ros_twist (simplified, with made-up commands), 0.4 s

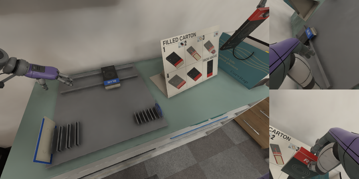R 450 -605 382, 24 0 -97, 97 2 24, 8, tips 16 34 124, 24 58 125, 6 58 125, -10 43 55. L 633 216 95, 22 -1 -97, 1 100 0, 96, tips 15 10 124, 24 -103 125, 6 -104 126, -10 -40 66. Base. Head -19 49. Camera 166 -23 489, 62 -21 -76, -32 -95 0

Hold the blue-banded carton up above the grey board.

right_twist: {linear: {x: 0.000, y: 0.000, z: 0.000}, angular: {x: 0.00, y: 0.00, z: 0.00}}
right_gripper: {position: 0.000}
right_thumb: {thumb_x: 0.000, thumb_y: 0.000, thumb_z: 0.000}
right_index: {index_x: 0.000, index_y: 0.000, index_z: 0.000}
right_middle: {middle_x: 0.000, middle_y: 0.000, middle_z: 0.000}
right_ring: {ring_x: 0.000, ring_y: 0.000, ring_z: 0.000}
left_twist: {linear: {x: 0.000, y: 0.001, z: 0.000}, angular: {x: 0.00, y: 0.00, z: 0.00}}
left_gripper: {position: 0.096}
left_thumb: {thumb_x: 0.000, thumb_y: 0.000, thumb_z: 0.000}
left_index: {index_x: 0.000, index_y: 0.000, index_z: 0.000}
left_middle: {middle_x: 0.000, middle_y: 0.000, middle_z: 0.000}
left_ring: {ring_x: 0.000, ring_y: 0.000, ring_z: 0.000}
cmd_vel: {linear: {x: 0.000, y: -0.091}, angular: {z: 0.000}}
head: {pan: 0.00, tilt: 0.00}
